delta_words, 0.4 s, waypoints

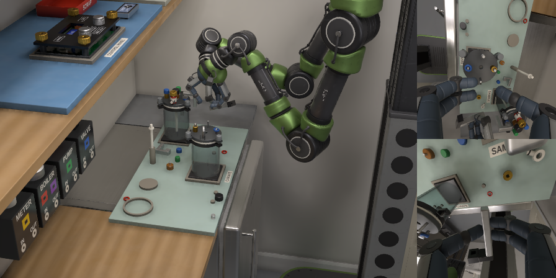R 40 941 1901, 28 90 -33, 38 22 90, 7, tips 0 -12 128, 12 12 130, -12 12 130. L -4 854 1743, -17 99 0, -97 -16 20, 28, tips 0 23 130, 12 -22 131, -12 -22 131. Base. Camera 1117, 0 49 87, 100 0 0

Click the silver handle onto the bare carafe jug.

R left 33 up 37 near 66 tipnear 14 ccw 3 tipright 12 close 7t500507496i500495498m500495497 L right 35 up 24 away 25 tipnear 2 cw 9 tipleft 19 open 1t500500500i500500500m500500500 B500500500
